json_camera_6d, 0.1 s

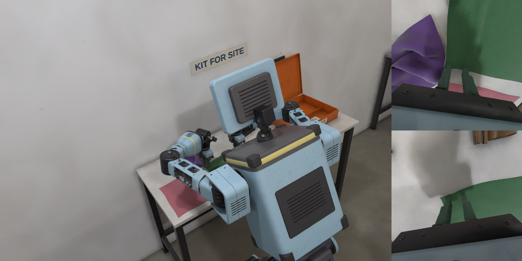R 254 115 1868, 14 82 56, 50 43 -75, 24. L 64 197 1793, 12 82 56, 50 44 -75, 25. Base. Camera 1213, -13 -82 -56
{"right": {"position": [0.254, 0.115, 1.868], "rotation": [0.856, -0.382, 0.349, 0.499, 0.432, -0.751], "gripper": 0.024}, "left": {"position": [0.064, 0.197, 1.793], "rotation": [0.858, -0.372, 0.354, 0.499, 0.440, -0.747], "gripper": 0.025}, "base": [0.000, 0.000, 0.000]}

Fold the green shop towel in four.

{"right": {"position": [0.265, 0.115, 1.841], "rotation": [0.853, -0.384, 0.353, 0.504, 0.430, -0.749], "gripper": 0.041}, "left": {"position": [0.076, 0.198, 1.765], "rotation": [0.860, -0.370, 0.353, 0.496, 0.439, -0.749], "gripper": 0.040}, "base": [0.000, 0.000, 0.000]}
